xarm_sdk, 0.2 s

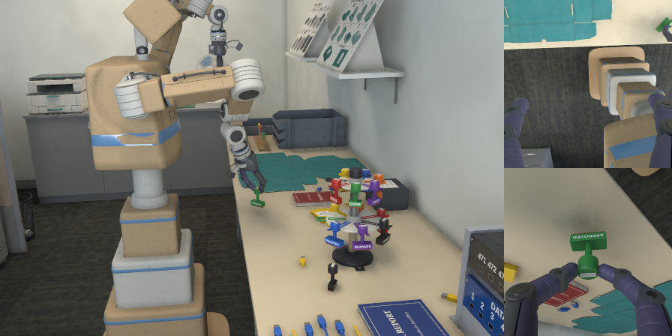R 365 -30 85, 33 27 -90, -64 77 0, 18, tips 0 -17 146, 0 17 146. L 265 251 412, 0 0 -100, 0 -100 0, 126, tips 0 75 146, 0 -74 147. Base. Camera 218 -1570 635, 8 95 -29, 100 -9 -3
right.set_servo_cartesian([365.2, -30.3, 84.6, 179.8, 25.2, -140.4])
right.set_gripper_position(121)
right.move_thumb(0.0, -17.4, 145.7)
right.move_index(0.0, 17.2, 146.3)
left.set_servo_cartesian([265.5, 250.8, 412.1, 180.0, 0.1, 0.0])
left.set_gripper_position(850)
left.move_thumb(0.0, 74.6, 146.0)
left.move_index(0.0, -74.0, 146.6)
base.move(0.0, 0.0, 0.0)

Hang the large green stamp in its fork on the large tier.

right.set_servo_cartesian([372.2, -64.7, 102.4, 179.9, 25.1, -146.4])
right.set_gripper_position(20)
right.move_thumb(0.0, -8.7, 142.7)
right.move_index(0.0, 4.7, 141.7)
left.set_servo_cartesian([265.5, 250.5, 412.2, 180.0, 0.1, 0.0])
base.move(0.1, -0.1, 0.0)
